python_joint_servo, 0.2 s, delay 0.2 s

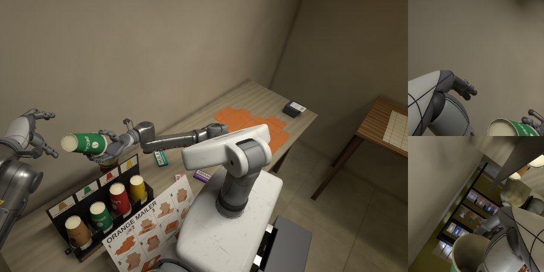R joints 32 50 -46 101 -14 35 -103, 610 -81 468, 17 68 71, 9 71 -70, 79, tips 11 6 134, 25 102 138, 7 101 136, -11 99 132. L joints 60 54 -29 124 72 -54 47, 616 48 605, 8 -62 -78, -73 50 -47, 104, tips 9 10 133, 26 -112 135, 7 -112 135, -11 -43 71. Torso joints 883. Base. Camera 18 325 1164, 28 -67 -69, -87 -48 12
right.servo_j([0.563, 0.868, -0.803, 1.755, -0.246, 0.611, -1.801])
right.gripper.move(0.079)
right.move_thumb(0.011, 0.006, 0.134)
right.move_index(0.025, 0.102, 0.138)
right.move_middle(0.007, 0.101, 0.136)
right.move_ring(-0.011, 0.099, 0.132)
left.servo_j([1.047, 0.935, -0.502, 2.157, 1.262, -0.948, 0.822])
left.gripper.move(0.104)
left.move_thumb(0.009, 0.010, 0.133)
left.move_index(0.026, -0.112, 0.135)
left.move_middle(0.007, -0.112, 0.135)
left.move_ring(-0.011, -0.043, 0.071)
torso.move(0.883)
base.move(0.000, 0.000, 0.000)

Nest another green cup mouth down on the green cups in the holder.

right.servo_j([0.563, 0.869, -0.803, 1.756, -0.246, 0.610, -1.799])
right.gripper.move(0.064)
right.move_thumb(0.009, 0.010, 0.134)
right.move_index(0.026, 0.105, 0.137)
left.servo_j([1.036, 0.933, -0.508, 2.187, 1.202, -0.961, 0.881])
left.move_middle(0.007, -0.113, 0.135)
left.move_ring(-0.011, -0.043, 0.072)
